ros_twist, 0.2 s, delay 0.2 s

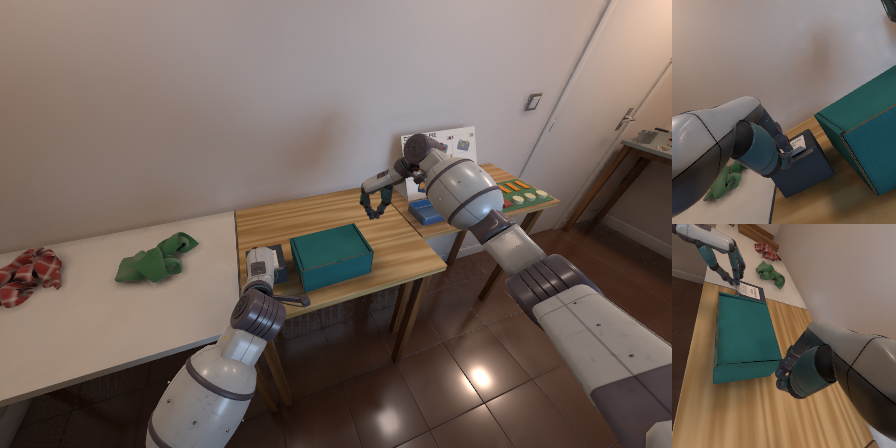R 806 -224 169, -2 -1 -100, 38 93 -2, 0, tips 21 50 153, 30 65 155, 6 63 154. L 658 132 105, 57 11 -81, -80 -17 -58, 0, tips 22 -47 153, 30 -64 155, 6 -65 154. Base. Head -7 39. Camera 139 -10 680, 77 -9 -63, -12 -99 0

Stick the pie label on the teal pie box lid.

right_twist: {linear: {x: 0.000, y: 0.000, z: 0.000}, angular: {x: 0.00, y: 0.00, z: 0.00}}
right_gripper: {position: 0.000}
right_thumb: {thumb_x: 0.000, thumb_y: 0.000, thumb_z: 0.000}
right_index: {index_x: 0.000, index_y: 0.000, index_z: 0.000}
right_middle: {middle_x: 0.000, middle_y: 0.000, middle_z: 0.000}
left_twist: {linear: {x: 0.014, y: 0.001, z: 0.131}, angular: {x: 0.00, y: 0.00, z: 0.00}}
left_gripper: {position: 0.000}
left_thumb: {thumb_x: 0.000, thumb_y: 0.000, thumb_z: 0.000}
left_index: {index_x: 0.000, index_y: 0.000, index_z: 0.000}
left_middle: {middle_x: 0.000, middle_y: 0.000, middle_z: 0.000}
cmd_vel: {linear: {x: 0.000, y: 0.000}, angular: {z: 0.00}}
head: {pan: 0.00, tilt: 0.00}
